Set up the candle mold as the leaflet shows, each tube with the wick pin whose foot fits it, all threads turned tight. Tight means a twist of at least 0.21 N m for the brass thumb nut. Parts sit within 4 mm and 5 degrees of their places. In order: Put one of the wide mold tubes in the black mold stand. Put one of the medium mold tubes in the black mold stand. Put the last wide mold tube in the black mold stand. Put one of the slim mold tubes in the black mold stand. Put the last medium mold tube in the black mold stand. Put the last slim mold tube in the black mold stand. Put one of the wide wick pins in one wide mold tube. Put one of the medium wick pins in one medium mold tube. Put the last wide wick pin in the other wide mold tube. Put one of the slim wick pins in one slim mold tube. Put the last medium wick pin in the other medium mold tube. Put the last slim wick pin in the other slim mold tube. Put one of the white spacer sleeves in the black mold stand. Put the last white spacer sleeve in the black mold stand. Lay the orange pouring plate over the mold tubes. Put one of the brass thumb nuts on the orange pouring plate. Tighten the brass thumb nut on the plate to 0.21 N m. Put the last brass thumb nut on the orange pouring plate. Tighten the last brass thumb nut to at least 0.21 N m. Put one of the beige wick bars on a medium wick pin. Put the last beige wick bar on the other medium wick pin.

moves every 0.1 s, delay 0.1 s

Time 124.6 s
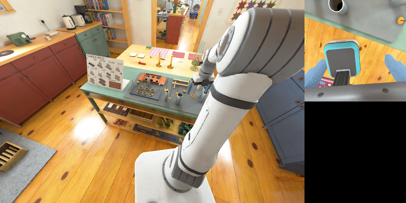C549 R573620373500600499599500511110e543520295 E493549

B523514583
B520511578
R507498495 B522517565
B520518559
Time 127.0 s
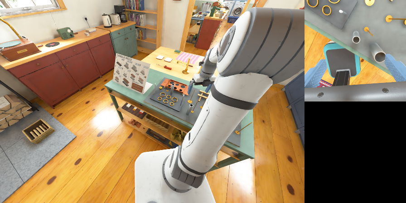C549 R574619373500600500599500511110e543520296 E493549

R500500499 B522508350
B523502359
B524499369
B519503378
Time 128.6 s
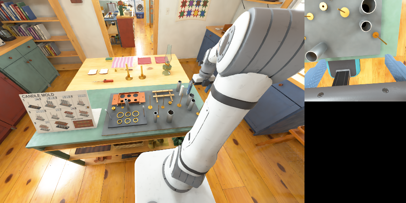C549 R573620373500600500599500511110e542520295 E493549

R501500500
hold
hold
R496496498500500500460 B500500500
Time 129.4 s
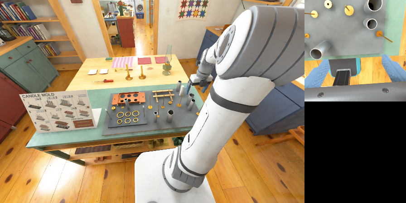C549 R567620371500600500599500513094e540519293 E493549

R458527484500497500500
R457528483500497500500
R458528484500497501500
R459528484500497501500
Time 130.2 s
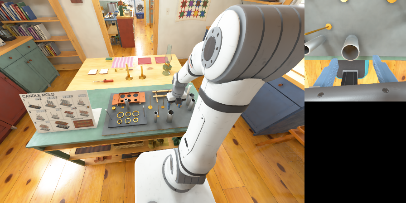C549 R535646358501600500598499521065e533519295 E493549

R495518498
R499509499
hold
hold
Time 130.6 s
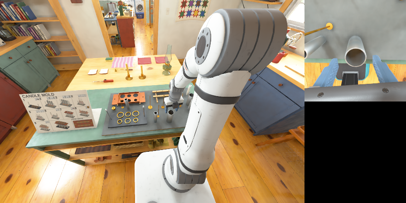C549 R534651358500600500598500521065e533520299 E493549

hold
R500509501
R501518501500500501500
R501523501
R500521500
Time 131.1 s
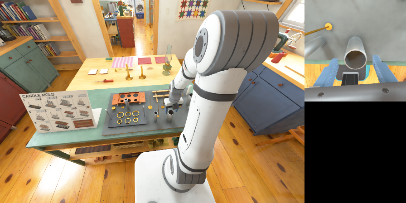C549 R534655358500600500598500521065e533522304 E493549

R500516499
R500510500
R500505500
hold
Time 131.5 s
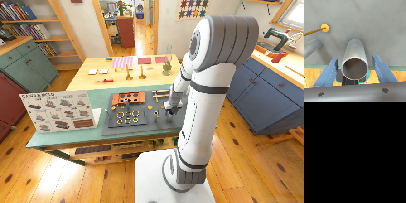C549 R534661358500600500598500521065e533524309 E493549

hold
R500500500500500500469
hold
hold
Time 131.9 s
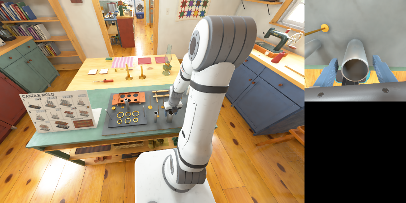C549 R534662358500600500598500521058e533524309 E493549

hold
hold
hold
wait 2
R500490500
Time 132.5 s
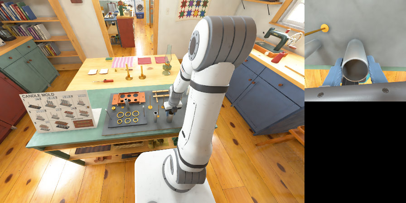C549 R534662358500600500598500521044e533524309 E493549

R500479500
R500464500
R500454500
R499447500
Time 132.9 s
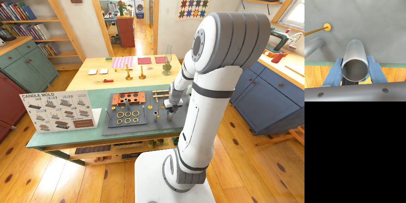C549 R534654358500600500598500521044e533521302 E493549

R497444500
R491444501
R484446502
R472453503500499500500
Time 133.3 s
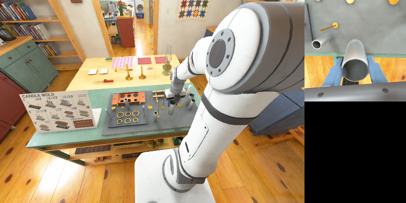C549 R531629358500600500598500521044e532517280 E493549

R461461504500498500500
R452473505
R447483506500498501500
R443493507500498501500
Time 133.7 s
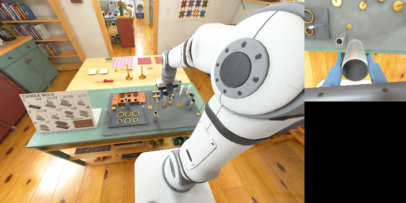C549 R518615360500600500597499523044e532517277 E493549

R442499507500498501500
R441503506
R442503506500498501500
R442503506
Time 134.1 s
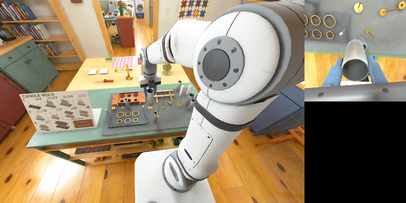C549 R491613363500600500597500525044e525518286 E493549

R442504507500498501500
R441505507500498501500
R441505506500498501500
R442509506500498501500
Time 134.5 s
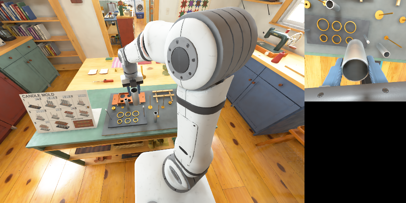C549 R467614365500600500596500528044e515521296 E493549

R444515506500498500500
R448525506500498500500
R454534505
R464544504500499501500
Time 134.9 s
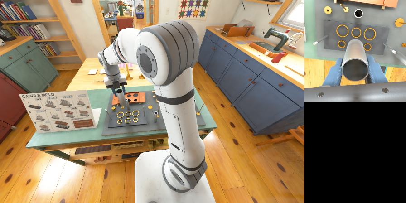C549 R448620368501600500595499531044e504526303 E493549

R473550504
R484551503
R492547501
R498536500
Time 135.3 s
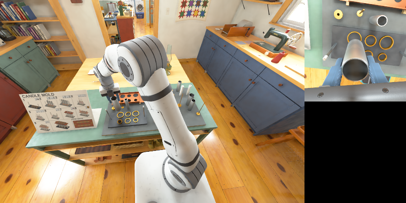C549 R436641369500600500595500532044e491536313 E493549

R500524500
R500512500
hold
R500500500
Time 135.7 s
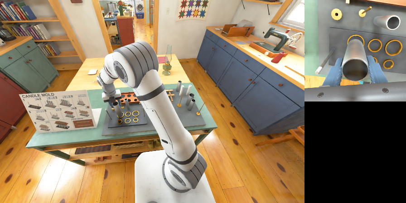C549 R435650369500600500595500532044e489538315 E493549

hold
R501501500
R501506501
R501512502
R501515501
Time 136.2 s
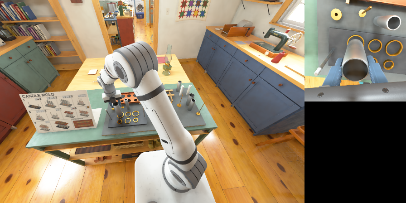C549 R435651370500600500595500532044e488539316 E493549

R500513500
R500510500
R500508500
R500507500
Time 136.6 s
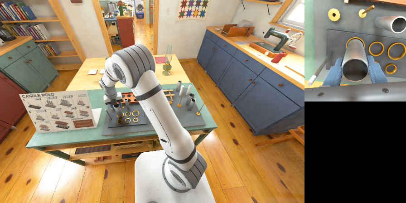C549 R435657370500600500595500532044e486541318 E493549

R500505500
R500503500
hold
hold
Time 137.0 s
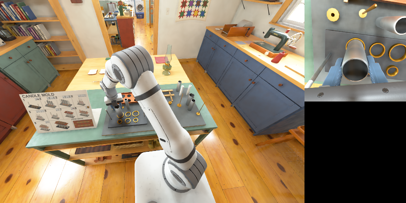C549 R435659370500600500595500532044e486541318 E493549

R500500500500500500510
R500500500500500500509
hold
hold
